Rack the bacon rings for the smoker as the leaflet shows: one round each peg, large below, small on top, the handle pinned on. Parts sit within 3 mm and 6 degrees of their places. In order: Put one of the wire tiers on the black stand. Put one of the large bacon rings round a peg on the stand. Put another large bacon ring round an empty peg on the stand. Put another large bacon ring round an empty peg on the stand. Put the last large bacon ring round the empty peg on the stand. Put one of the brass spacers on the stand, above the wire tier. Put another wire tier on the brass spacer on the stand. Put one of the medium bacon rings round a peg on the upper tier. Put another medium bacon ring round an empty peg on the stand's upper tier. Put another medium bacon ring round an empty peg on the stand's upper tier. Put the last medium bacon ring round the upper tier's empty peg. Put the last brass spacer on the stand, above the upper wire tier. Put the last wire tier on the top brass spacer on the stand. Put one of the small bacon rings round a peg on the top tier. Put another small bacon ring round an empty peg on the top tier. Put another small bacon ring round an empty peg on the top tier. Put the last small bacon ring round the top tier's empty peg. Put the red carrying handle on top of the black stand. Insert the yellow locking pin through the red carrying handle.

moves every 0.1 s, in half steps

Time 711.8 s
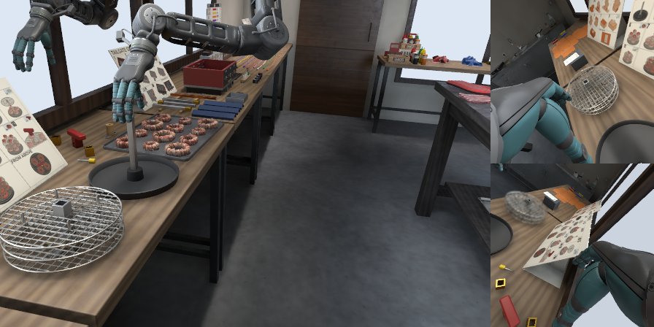C525 R343556541499600500480500402096t515488623i521606624m504606625r487607622e357523653 L434568464500600500520500598096t515512623i521394624m504394625r487393622e519528531

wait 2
Ri501500500r500489501
Ri502500500m501500500r500458494
Ri502500500m502500500r502437467
Rm502500500r503450448
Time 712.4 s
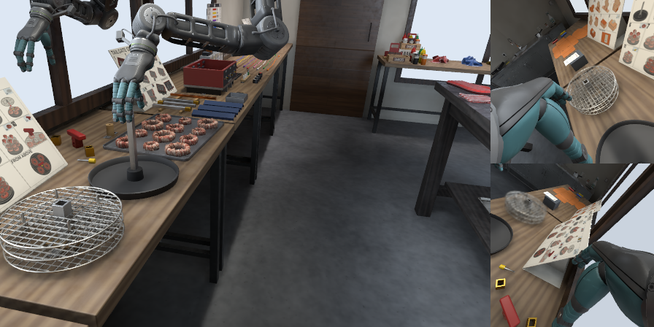C525 R342556541499600500480500402096t515488623i523605624m505606625r488562613e357523653 L434568464500600500520500598096t515512623i521394624m504394625r487393622e519528531

Rr502478458
Rr501496480
Rr500499493
Rt500501500i501499500m500499500r500500494
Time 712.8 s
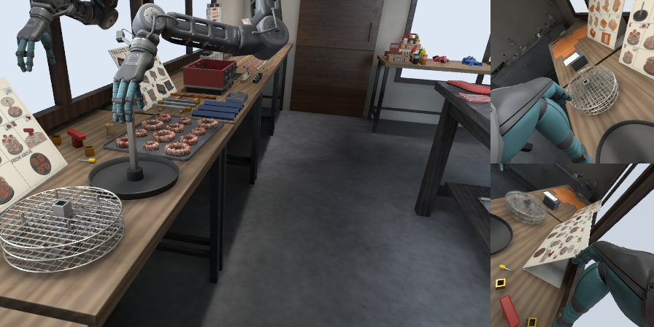C525 R342556541499600500480500402096t515488623i523606624m506606625r490539570e357523653 L434568464500600500520500598096t515512623i521394624m504394625r487393622e519528531

R507512493499498498500t500512501i500485501m500488500r500501496
R517532482501494497500i500485501
R530554469500490496500t500514501i500487500m500488500
R542572458498486494500t500512500i500489500m500488500
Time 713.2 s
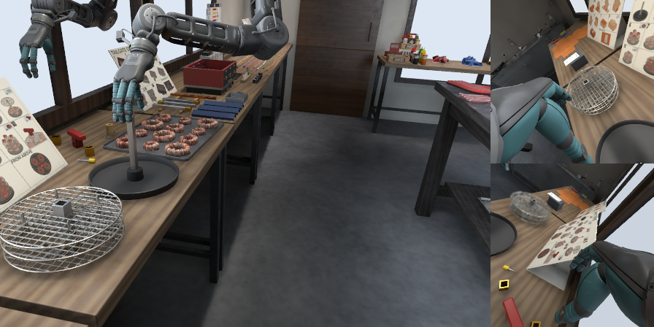C525 R346562538501600500483500401077t515500624i523590625m506594625r490540566e356525651 L434568464500600500520500598096t515512623i521394624m504394625r487393622e519528531

R548582452497484492500t500513500i500488500m500488500
R550586448499482491500t500513500i500489500m500488500
R551578443498480489500t500505500i500495500m500495500
R557570437498478489500t500503500i500497500m500495500
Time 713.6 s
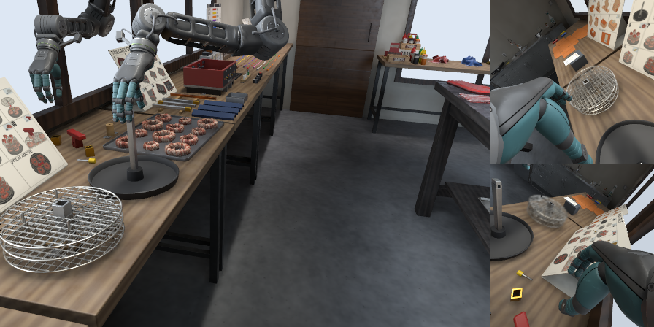C525 R356580527507600500496500400049t515515624i523577625m506580625r490540566e355531641 L434568464500600500520500598096t515512623i521394624m504394625r487393622e519528531

R561556429500474488500t500502500m500496500
R565542420500470486500t500508499i500495499m500495499r500500499
R568530418500468486500t500501500i500499500m500499500r500500499e493526402
R572522420502470484500t501511499i500495500m500494499r500500498
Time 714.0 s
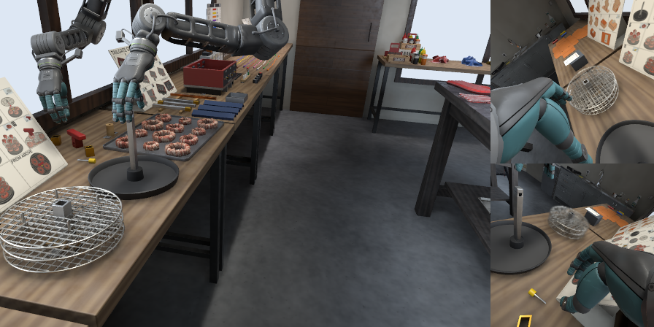C525 R369589511516599503516500401041t515519624i523574625m506576625r490540566e353536623 L434568464500600500520500598096t515512623i521394624m504394625r487393622e519528531

R584516427502472484500t500498500i500502500m500501500r500500501
R587508432501476487500m500501500r500500501
R592504440501478490500
R593502445502482492500
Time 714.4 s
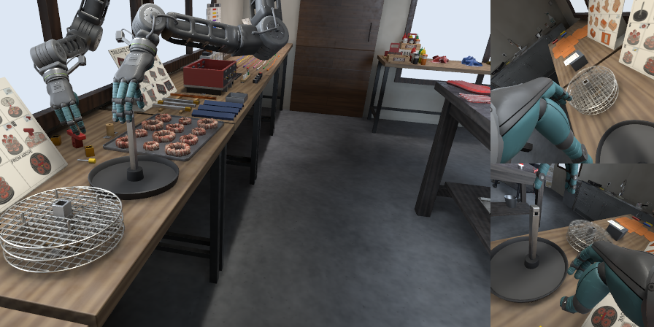C525 R387592497524597508534500406042t515518624i523575625m506576625r490540566e357540604 L434568464500600500520500598096t515512623i521394624m504394625r487393622e519528531

R579500453503486493500
R560498464502490496500
R535498480501494497500
hold
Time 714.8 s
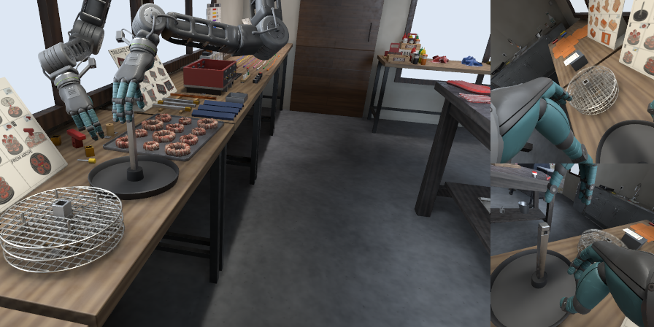C525 R400592490526596512541500409043t515518624i523576625m506576625r490540566e362541594 L434568464500600500520500598096t515512623i521394624m504394625r487393622e519528531

R503500501
R500500500500500500500
hold
B501500503
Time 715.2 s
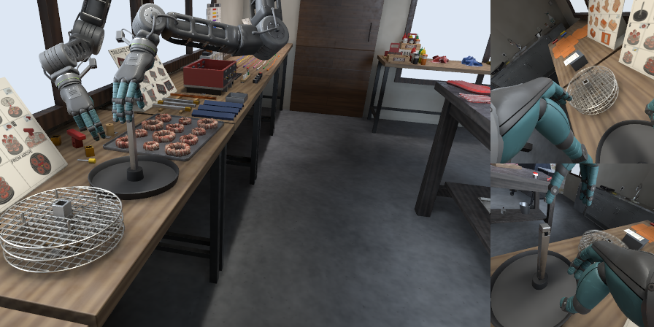C525 R401592490526596512542500409043t515518624i523576625m506576625r490540566e363541593 L434568464500600500520500598096t515512623i521394624m504394625r487393622e519528531

B504500509
B509500519
B513500529
B518499539
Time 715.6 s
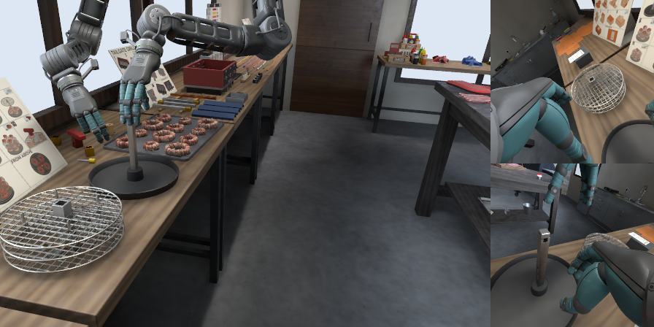C525 R406592484526596513546500411043t515518624i523576625m506576625r490540566e363541586 L440568461500600500515500599096t515512623i521394624m504394625r487393622e522528532

B522499547
B527498555
B530497563
B533495569
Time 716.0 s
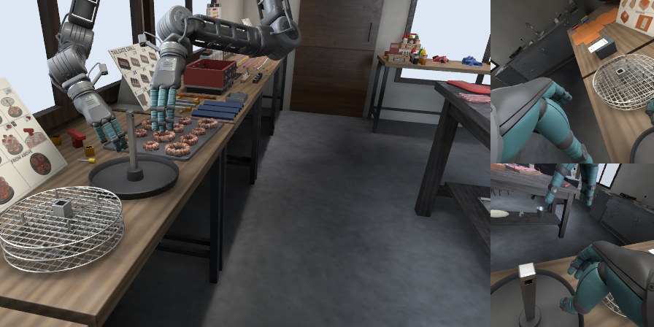C525 R422592469523596517559500419043t515518624i523576625m506576625r490540566e364541563 L459568450500600500500500600096t515512623i521394624m504394625r487393622e530528533

B536492575
B539490579
B540488583
B540484585
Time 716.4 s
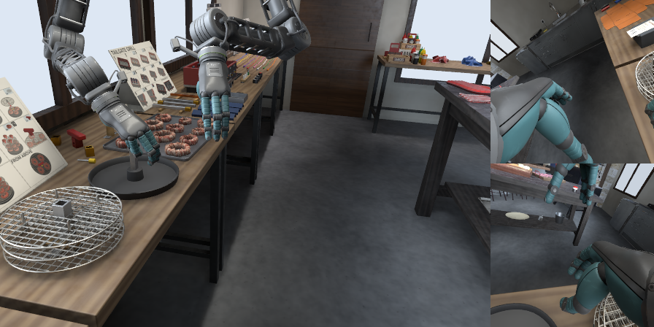C525 R447592450519596522575500434043t515518624i523576625m506576625r490540566e369541529 L487567440500600500478500597096t515512623i521394624m504394625r487393622e538528537

B540481586
B539480585
B537478584
B533476582
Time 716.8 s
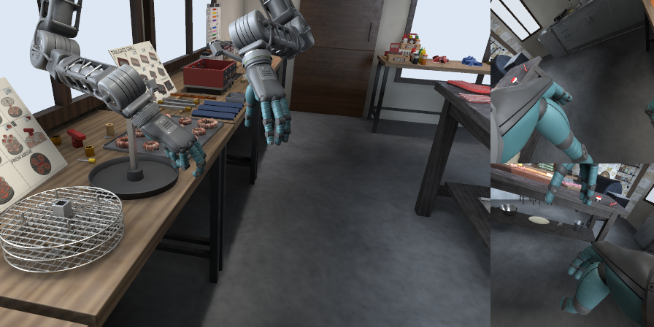C525 R473592436513596526589500455043t515518624i523576625m506576625r490540566e379541494 L515567437500600500455500589096t515512623i521394624m504394625r487393622e540528543

B530475579
B527476574
B524477568
B519479561
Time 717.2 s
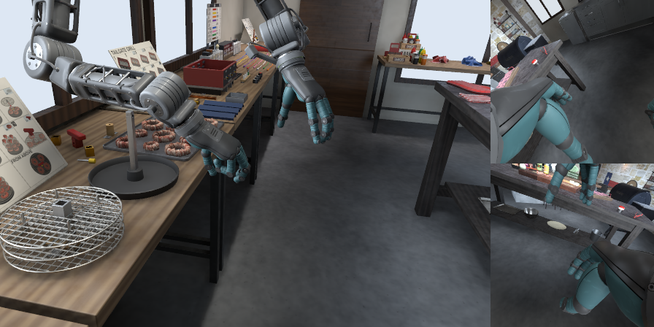C525 R495592431507596528597500475043t515518624i523576625m506576625r490540566e391541467 L536567441500600500437500577096t515512623i521394624m504394625r487393622e538528549

B515481554
B512483546
B510486537
B507490528
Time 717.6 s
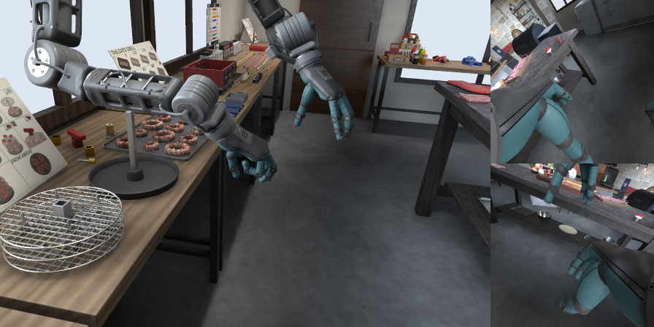C525 R508592431503596529599500488043t515518624i523576625m506576625r490540566e400541452 L547568446500600500427500568096t515512623i521394624m504394625r487393622e534528554

B504493518
hold
hold
hold
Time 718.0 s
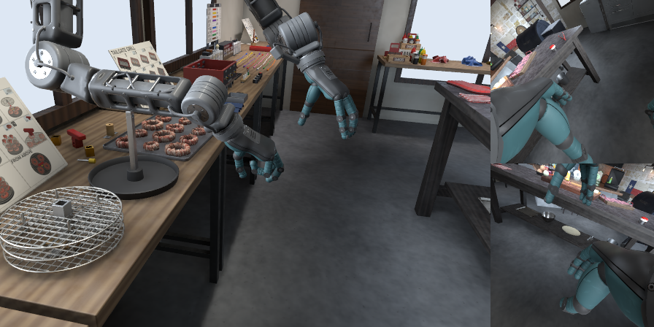C525 R511592431502596529600500492043t515518624i523576625m506576625r490540566e402541449 L549568448500600500424500566096t515512623i521394624m504394625r487393622e533528555

hold
hold
hold
hold
R477500494503500501500
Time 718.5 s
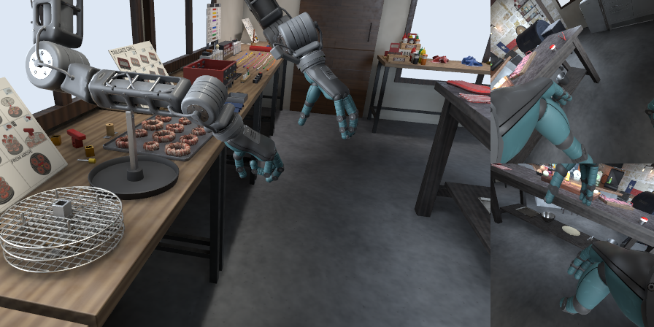C525 R511592431503596529600500492043t515518624i523576625m506576625r490540566e402541449 L549568448500600500424500566096t515512623i521394624m504394625r487393622e533528555

R450500485504502500500
R420502476507504500500
R405502471509504499500
R397502467511502498500
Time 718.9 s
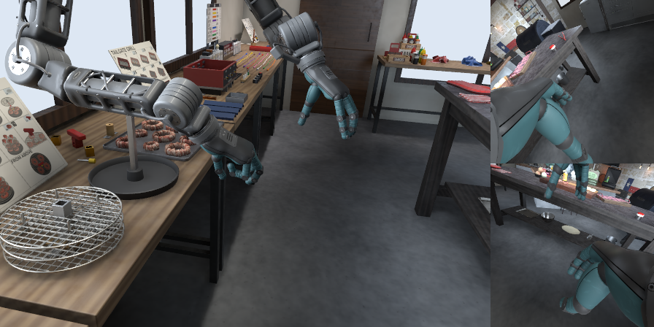C525 R497592427504594533599500489043t515518624i523576625m506576625r490540566e389539448 L549568448500600500424500566096t515512623i521394624m504394625r487393622e533528555

R394502466511502498500
R394502469512504500500
R394502469512504500500
R394502469512504500500e433474510
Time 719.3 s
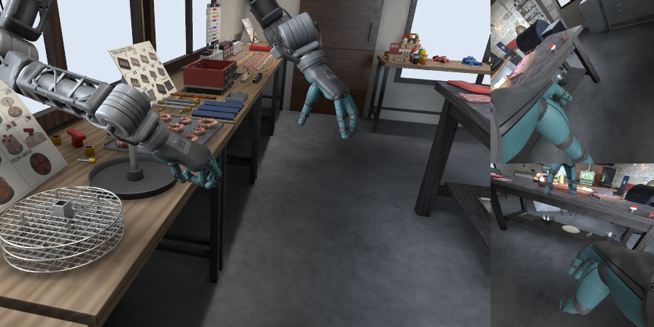C525 R475592421506591540599500487043t515518624i523576625m506576625r490540566e372534448 L549568448500600500424500566096t515512623i521394624m504394625r487393622e533528555

R394502466512504500500e438474511
R394502469510502501500e443472511
R394502469509502499500
R396502468511504498500
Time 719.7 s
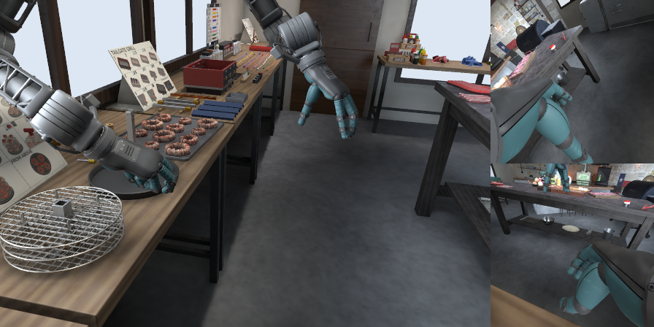C525 R453592415507588546599500485043t515518624i523576625m506576625r490540566e360529451 L549568448500600500424500566096t515512623i521394624m504394625r487393622e533528555

R396502468512504500500
R394502469512502500500
R394502469511502498500
R394502469511504498500
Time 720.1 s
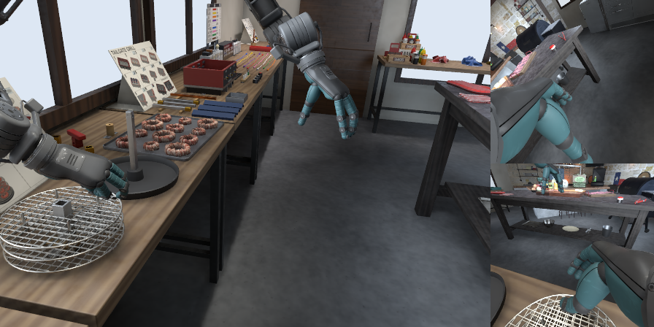C525 R431592408510584553598499483043t515518624i523576625m506576625r490540566e353524453 L549568448500600500424500566096t515512623i521394624m504394625r487393622e533528555

R396502468509504499500
R399508470510502501500
R409518473509502499500
R440528482506502498500
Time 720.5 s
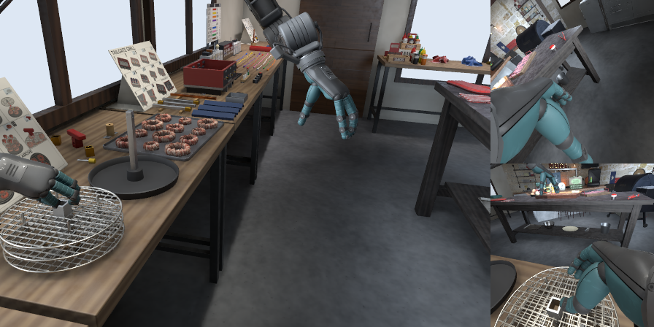C525 R411593402512580558598499480043t515518624i523576625m506576625r490540566e350521452 L549568448500600500424500566096t515512623i521394624m504394625r487393622e533528555

R470536491
R493526500
R500512500
R500502500
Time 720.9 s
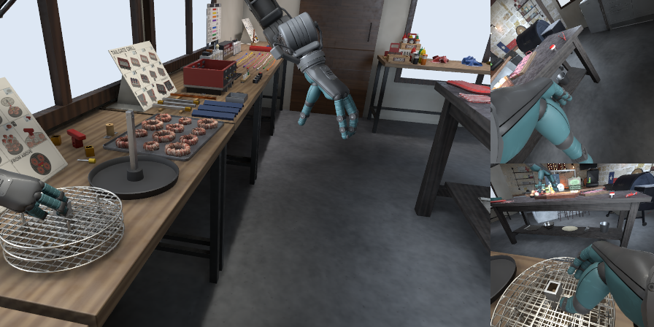C525 R407598401513580559598499479043t515518624i523576625m506576625r490540566e352522451 L549568448500600500424500566096t515512623i521394624m504394625r487393622e533528555

hold
R501500502501500502500
R501506513
R503514527
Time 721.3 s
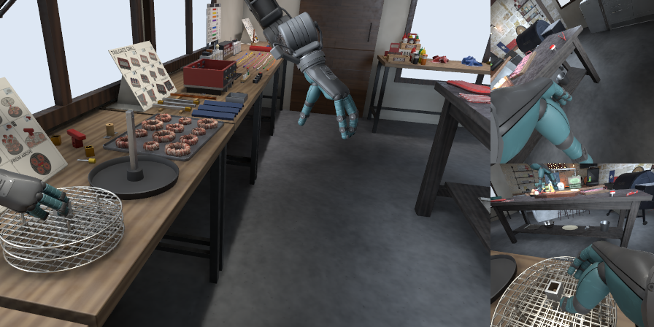C525 R407599403512580559598500480043t515518624i523576625m506576625r490540566e352522451 L549568448500600500424500566096t515512623i521394624m504394625r487393622e533528555

R505520537
R507522536500498500500
R506520527
R504518521
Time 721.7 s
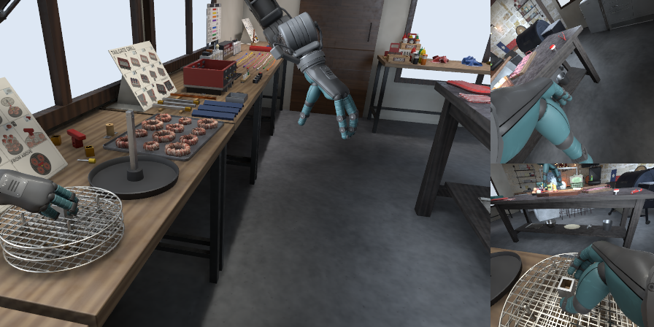C525 R408603409512580559598500480043t515518624i523576625m506576625r490540566e351523455 L549568448500600500424500566096t515512623i521394624m504394625r487393622e533528555

hold
R500504504
hold
hold
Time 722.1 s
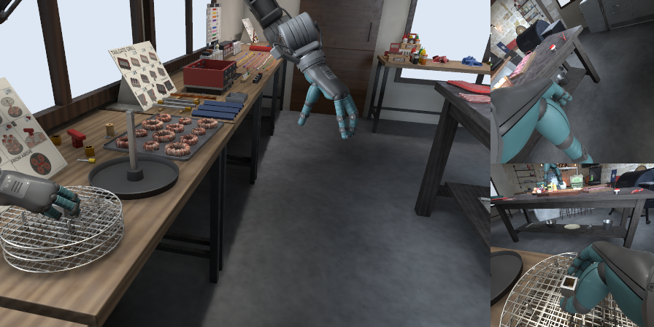C525 R408604410512580559598500481043t515518624i523576625m506576625r490540566e351524456 L549568448500600500424500566096t515512623i521394624m504394625r487393622e533528555

hold
hold
Rt500512500i500489500m500489500
hold
Rt500511500i500489500m500488500
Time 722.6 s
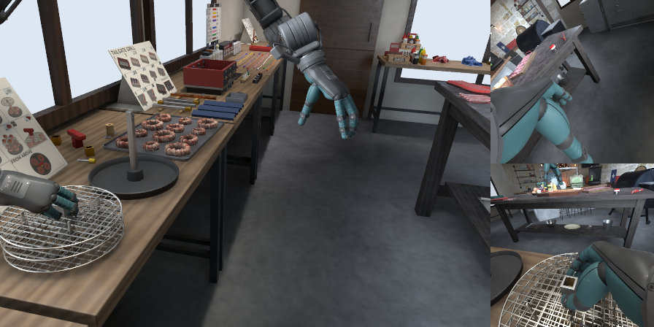C525 R408604410512580559598500480027t515526624i524568625m506569625r490540566e351524456 L549568448500600500424500566096t515512623i521394624m504394625r487393622e533528555

Rt500499500i500501500m500499500
Rt501505498i500499499m500499499r500500499
R498502501501500502500t501512496i499496498m500497498r500500497
Ri499494499m499495498
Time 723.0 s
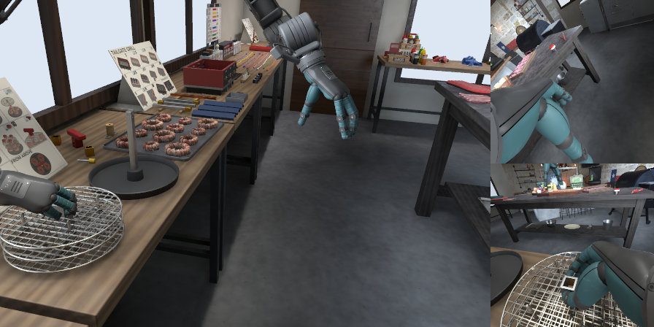C525 R408604410512580560598500480023t515529623i524566625m507567624r490540565e351524456 L549568448500600500424500566096t515512623i521394624m504394625r487393622e533528555

Rt500507499i499496500m499496499r500500497
R500486500t500507499i500495499m499495499r500500497
R500464500t501509498i500494499
R503438508500496500500t501508498i500495499r500500497
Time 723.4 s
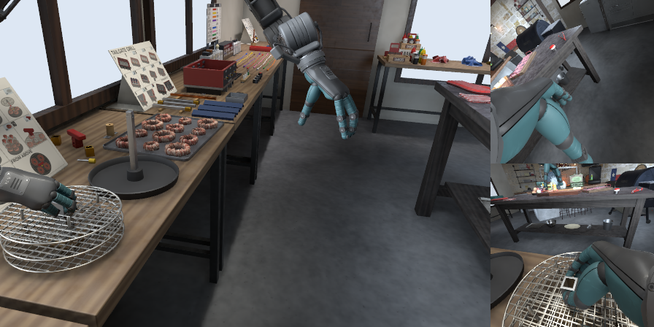C525 R408601411511579560598501480022t514529624i524566625m506566625r490540561e350522457 L549568448500600500424500566096t515512623i521394624m504394625r487393622e533528555

R507420522500486500500t502510498i499494499m500494499
R512422540500476500500t502512497i499493498m500494498r500501497
R517438556502468499500t502514496m500493497e471468500
R521452565502466499500t502516496i499492498m500493497r500501498e478474495
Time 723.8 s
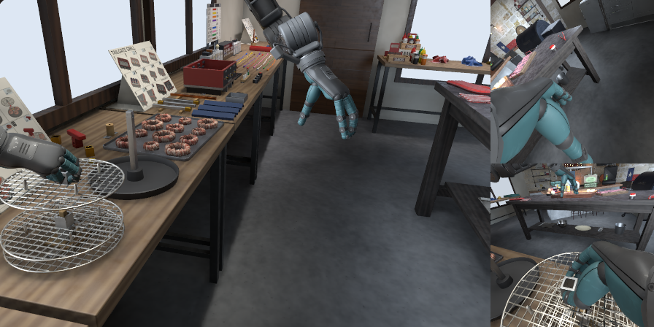C525 R410586418502580560600501495021t515528624i523565625m506565625r490541558e343516458 L549568448500600500424500566096t515512623i521394624m504394625r487393622e533528555

R522456567502464499500r500501498
R519454566502464499500
R519454566502464499500r500501499
R520456568502462499500
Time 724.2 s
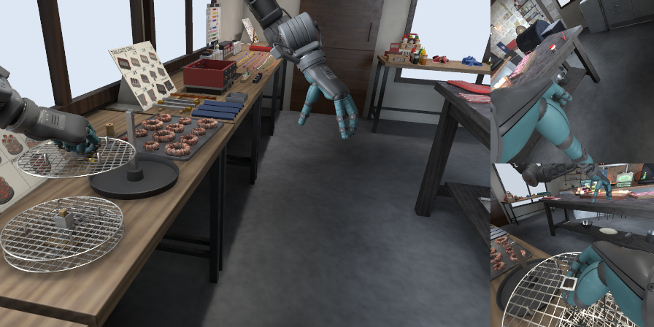C525 R414577432487580559598501521021t515529624i523565625m506565625r490542556e340512457 L549568448500600500424500566096t515512623i521394624m504394625r487393622e533528555

R520456568502462499500
R521456565500464500500
R522458567500464500500
R522464567502464499500
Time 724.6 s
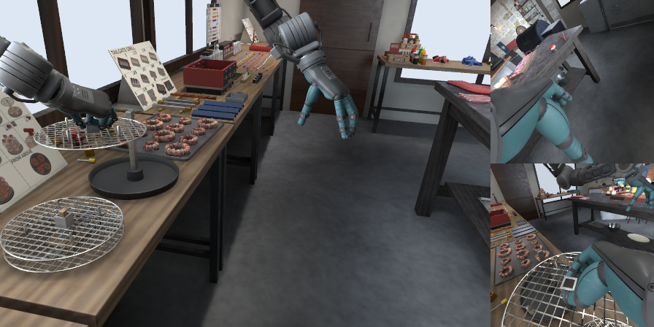C525 R418569446471580553589501546021t515529624i523565625m506565625r490543556e339509453 L549568448500600500424500566096t515512623i521394624m504394625r487393622e533528555

R522470567502464499500
R524476566502464499500
R526482566502464499500
R526488566502464499500
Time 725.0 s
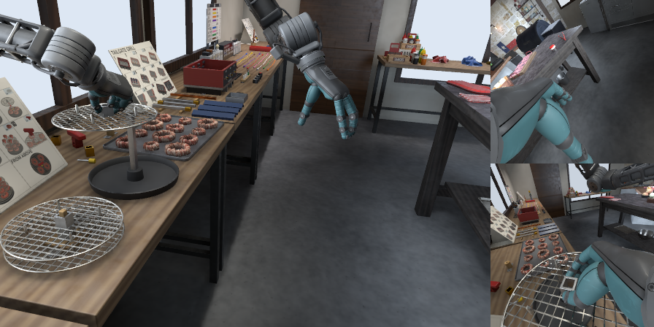C525 R422564459459579545574500568021t515529624i523565625m506565625r490543556e343510446 L549568448500600500424500566096t515512623i521394624m504394625r487393622e533528555

R527494568500464500500
R527496568500464500500
R529498567502464499500
R527498568501464497500
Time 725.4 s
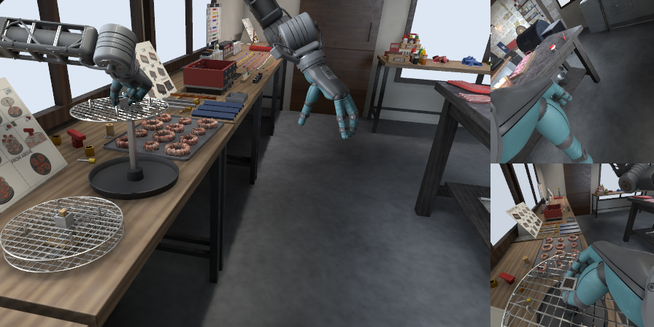C525 R427563473448579532553500584021t515529624i523565625m506565625r490543556e353518441 L549568448500600500424500566096t515512623i521394624m504394625r487393622e533528555

R527498568501464497500e568550494
R526498566502464499500e573540481
R527498564500464500500e581532474
R522502555500470500500e572524475
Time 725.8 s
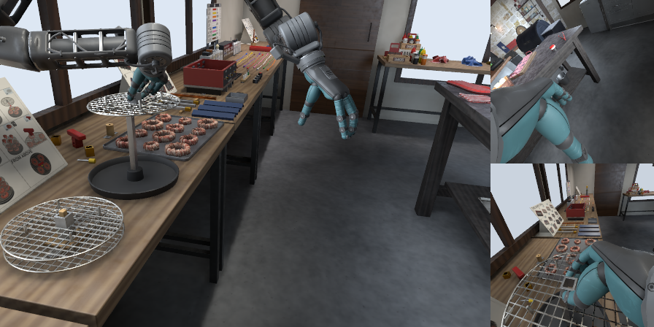C525 R432563486442579518530500595021t515529624i523565625m506565625r490543556e368527438 L549568448500600500424500566096t515512623i521394624m504394625r487393622e533528555

R514510541500480500500e551516486
R507512522502490499500e527512497
R503506508502496499500e508506502
Re501502502
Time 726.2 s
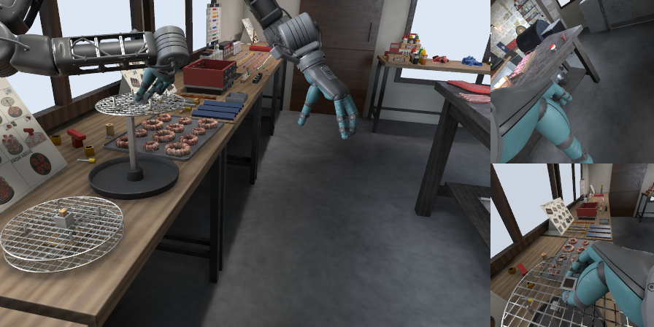C525 R434565492441579512520500598021t515529624i523565625m506565625r490543556e376530437 L549568448500600500424500566096t515512623i521394624m504394625r487393622e533528555

R500498500
hold
R492502495501500502500
R479504485500500504500
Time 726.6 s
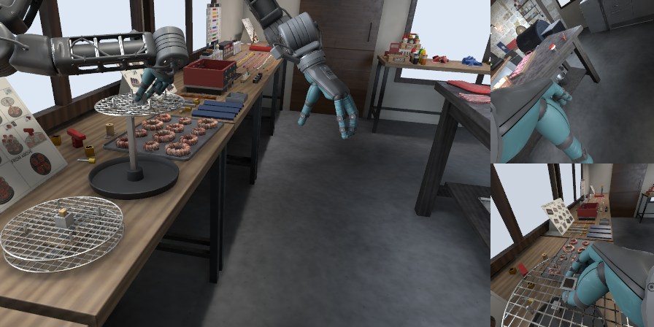C525 R433565491440579512520499598021t515529624i523565625m506565625r490543556e375529437 L549568448500600500424500566096t515512623i521394624m504394625r487393622e533528555

R469506477502502506500
R466506477502502506500
R475508483
R487512492
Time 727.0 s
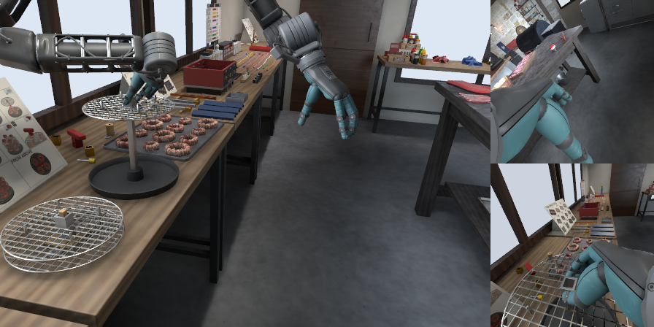C525 R427567487438577514521499598021t515529624i523565625m506565625r490543556e370525434 L549568448500600500424500566096t515512623i521394624m504394625r487393622e533528555

R498516497
R500520500
R501518502
hold
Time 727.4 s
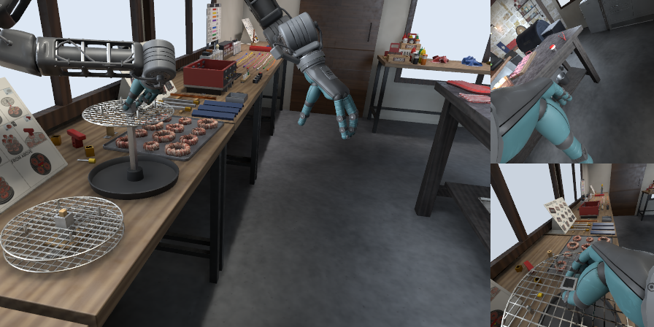C525 R427571487438577514521499598021t515529624i523565625m506565625r490543556e370525435 L549568448500600500424500566096t515512623i521394624m504394625r487393622e533528555

hold
hold
R501522497500498500500
R501548497
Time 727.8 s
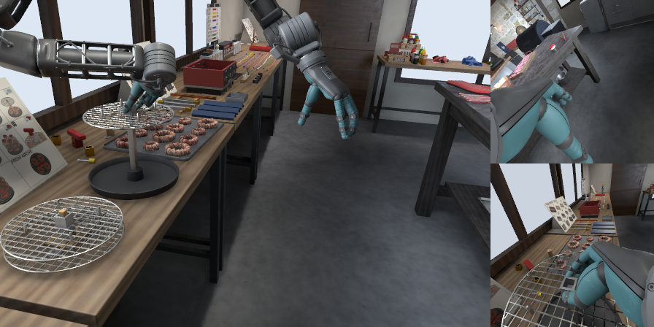C525 R427574487437577513520499598021t515529624i523565625m506565625r490543556e370526435 L549568448500600500424500566096t515512623i521394624m504394625r487393622e533528555

R502576499
R501592502
R501602502
R501602502500500500500
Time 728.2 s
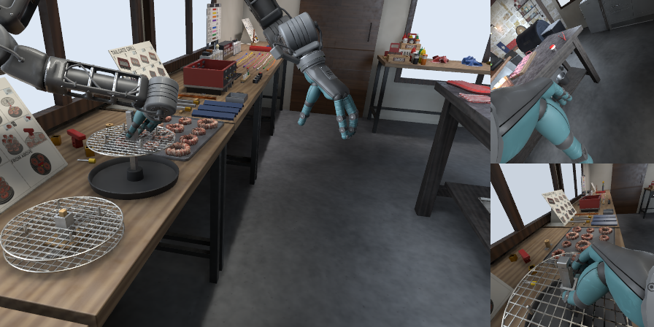C525 R427593487437577513520499598021t515529624i523565625m506565625r490543556e373530439 L549568448500600500424500566096t515512623i521394624m504394625r487393622e533528555

R500600500
R500594500
R502576499
R502552499t501515495m500494498r500501500
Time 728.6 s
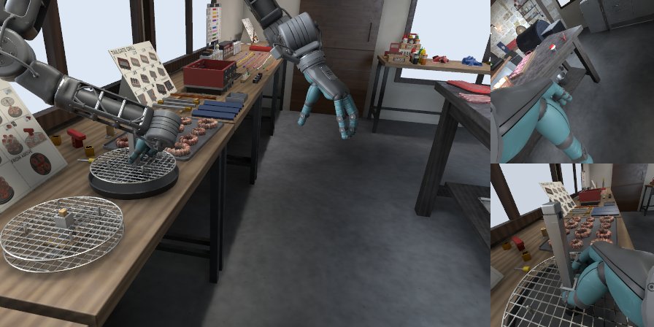C525 R427611487437576513520499598021t515529624i523565625m506565625r490543556e378534443 L549568448500600500424500566096t515512623i521394624m504394625r487393622e533528555

R502526499
R500508500
hold
hold
Rt500508498i500496499m500497499
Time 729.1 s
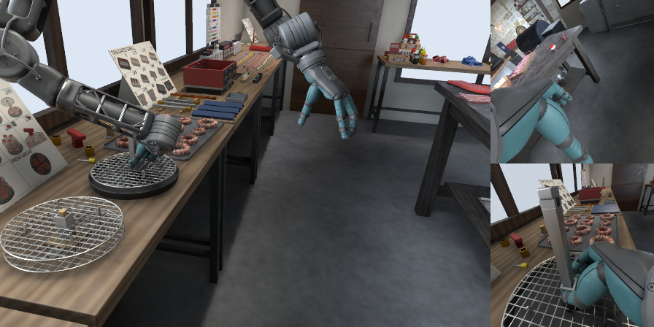C525 R427613487437577513520499598021t515529624i523565625m506565625r490544556e379535444 L549568448500600500424500566096t515512623i521394624m504394625r487393622e533528555

R500496500t501500500i500501500m500499500
Rt500498500i500502500m500502500
R503494501t500496500i500504500m500504500
R513480499t500490500i500511500m500511500r500499502
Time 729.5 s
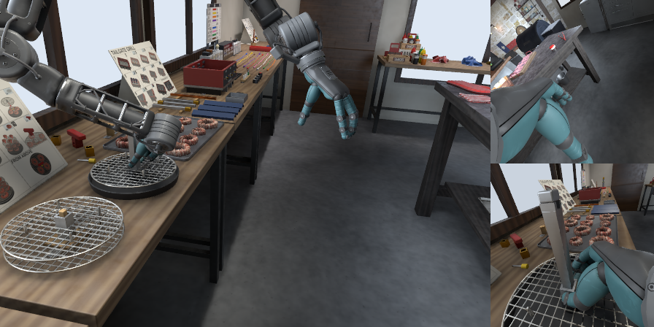C525 R427612487437577513520499598028t514525624i524569626m506569625r490544556e379535444 L549568448500600500424500566096t515512623i521394624m504394625r487393622e533528555

R529464500499498498500t500478500i500521500m500521500r500499505
R547456517498492489500t500469500i500530500m500530500r500499505
R559456540497486481500t501474500m500526500r500499505
R563462557496482476500t501484499r500499505
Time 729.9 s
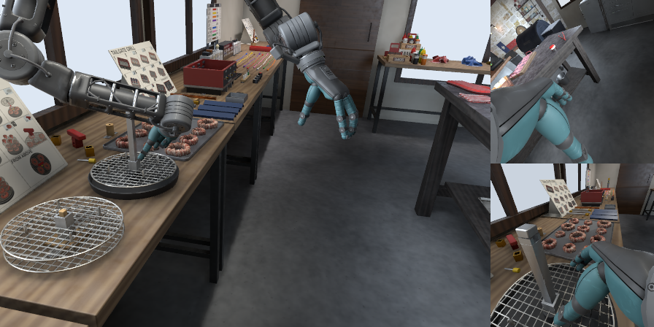C525 R438603492444582508513500599092t515493624i524599626m507601626r490542562e383536444 L549568448500600500424500566096t515512623i521394624m504394625r487393622e533528555

R559470562497480473500i500505499r500499504
R551478567499480472500r500499503
R542486573500480471500
R530498579500480471500i500501500
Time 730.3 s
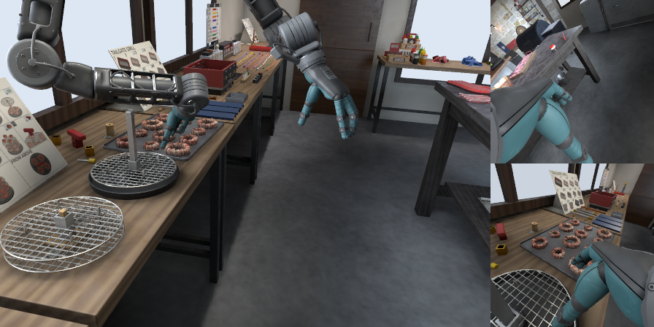C525 R448600505461592500498500600096t515490624i524603625m507604626r490541566e390540449 L549568448500600500424500566096t515512623i521394624m504394625r487393622e533528555

R520508582500480471500e516516540
R511516586503480472500
R507520588503480472500
R506522589503480472500
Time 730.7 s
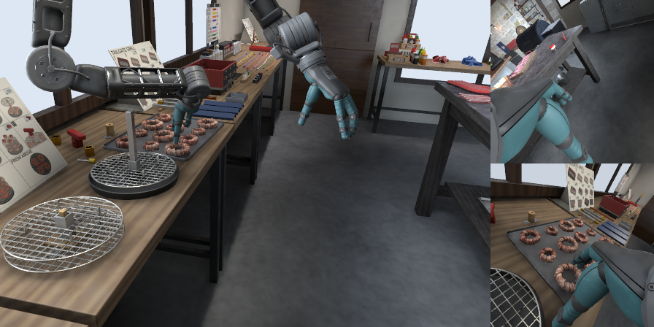C525 R451604523480598496483500599096t515490624i524603625m507604626r490541566e393543457 L549568448500600500424500566096t515512623i521394624m504394625r487393622e533528555

R506522589506480472500
R503524586507480474500
R504528576507482474500
R502534551505488482500
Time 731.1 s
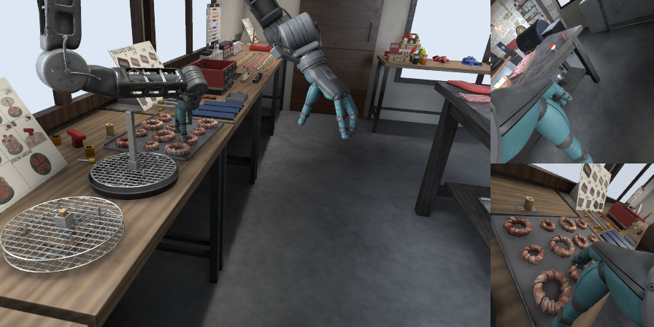C525 R453610540498600499470500595096t515490624i524603625m507604626r490541566e396545464 L549568448500600500424500566096t515512623i521394624m504394625r487393622e533528555

R500536526503494491500
R502526506
hold
hold
